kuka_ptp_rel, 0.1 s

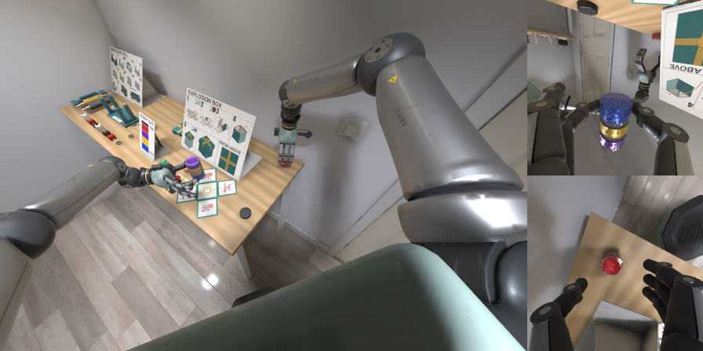R joints 109 22 -147 68 -47 33 -16, 659 -308 89, 0 0 -100, -91 41 0, 82, tips 0 -50 145, 23 48 147, 0 49 147, -23 49 147. L joints 70 28 -91 45 -56 86 -75, 589 79 166, -27 -96 3, 96 -27 -2, 40, tips 0 31 144, 23 -78 145, 0 -27 146, -23 -78 145. Torso joints 785. Base. Camera 130 -25 656, 60 -20 -78, -32 -95 0

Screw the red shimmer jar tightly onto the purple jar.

R: PTP_REL {A1 -1.26, A2 0.45, A3 1.56, A4 -1.15, A5 -1.29, A6 -0.75, A7 -1.46}
R: GRIP(82.0)
L: GRIP(24.8)
